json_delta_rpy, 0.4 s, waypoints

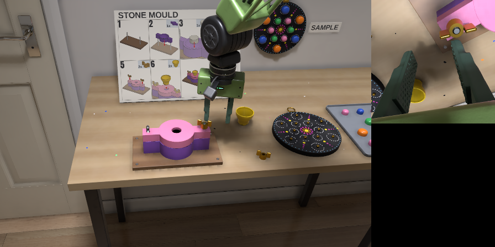R 716 -22 96, 0 0 -100, 71 70 0, 46. Base. Camera 216 464 605, 63 -48 -60, -59 -81 3

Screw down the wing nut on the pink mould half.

{"arm": {"position": {"x": -25.3, "y": 6.4, "z": -0.1}, "rotation": {"roll": -0.3, "pitch": 0.7, "yaw": 0.1}}}
